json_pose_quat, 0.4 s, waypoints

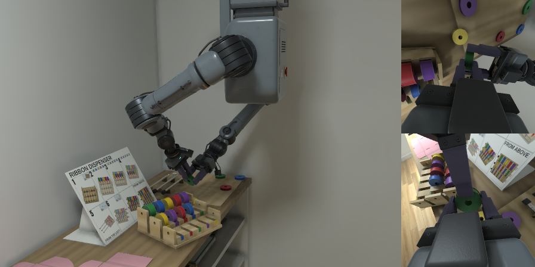R 321 -179 134, 41 74 -53, 87 -49 0, 57. L 330 -161 160, -26 -46 -85, -41 -74 53, 18. Base. Camera -230 1409 677, 29 -94 -20, -96 -29 -3
{"right": {"position": [0.321, -0.179, 0.134], "rotation": [0.247, -0.753, -0.443, -0.419], "gripper": 0.057}, "left": {"position": [0.330, -0.161, 0.160], "rotation": [0.266, 0.931, -0.240, -0.069], "gripper": 0.018}, "base": [0.000, 0.000, 0.000]}

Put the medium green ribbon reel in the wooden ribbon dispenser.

{"right": {"gripper": 0.076}, "left": {"rotation": [0.265, 0.931, -0.240, -0.069], "gripper": 0.000}}
